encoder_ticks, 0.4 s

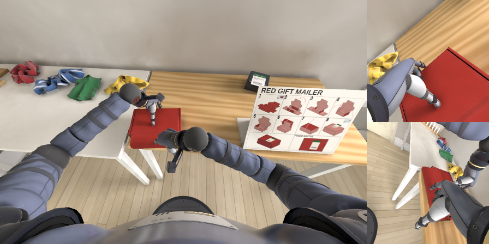R joints 29 19 -62 122 26 -75 16, 362 71 882, 3 6 -100, 52 85 7, 72, tips 15 -12 123, 14 106 123, 7 43 75, -10 40 66, -21 39 60. L joints 41 34 -49 100 41 -76 40, 551 131 882, -17 -11 -98, -97 18 15, 72, tips 15 13 123, 15 -106 124, 7 -43 74, -10 -40 66, -21 -39 59. Torso joints 729. Base. Head 0 55. Camera 122 -1 1430, 57 0 -82, 0 -100 0
2373,2259,1341,3432,2345,1193,2233,72,15,-12,123,14,106,123,7,43,75,-10,40,66,-21,39,60,2520,2439,1492,3191,2518,1182,2500,72,15,13,123,15,-106,124,7,-43,74,-10,-40,66,-21,-39,59,729,0,0,2048,2048,2673

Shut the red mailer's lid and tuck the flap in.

2314,2209,1304,3399,2196,1140,2340,72,15,-12,123,15,105,124,6,44,74,-10,40,66,-21,39,60,2513,2442,1491,3197,2509,1189,2504,71,16,12,124,15,-105,124,7,-43,74,-10,-40,65,-21,-39,58,729,0,0,2048,2047,2673
